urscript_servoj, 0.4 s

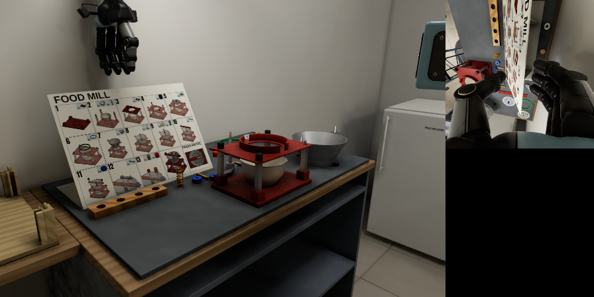R joints -2 58 -4 55 6 77 14, 905 13 342, -16 5 -99, 94 -28 -17, 53, tips 0 -41 176, 30 35 178, 0 35 178, -30 35 178. Torso joints 687. Base. Camera 175 722 393, 47 -83 -29, -87 -50 0
servoj([-0.0269, 1.0162, -0.0641, 0.9522, 0.1048, 1.3362, 0.2471])
rq_move(167)
set_thumb([0.000, -0.041, 0.176])
set_index([0.030, 0.035, 0.178])
set_middle([0.000, 0.035, 0.178])
set_ring([-0.030, 0.035, 0.178])
set_torso([0.687])
set_base([0.000, 0.000, 0.0000])

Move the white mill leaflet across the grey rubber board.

servoj([-0.0246, 1.0610, -0.0627, 0.9186, 0.1065, 1.3279, 0.2491])
rq_move(173)
set_thumb([0.000, -0.038, 0.176])
set_index([0.030, 0.036, 0.178])
set_middle([0.000, 0.035, 0.179])
set_ring([-0.030, 0.036, 0.178])
set_base([0.000, 0.000, -0.0002])
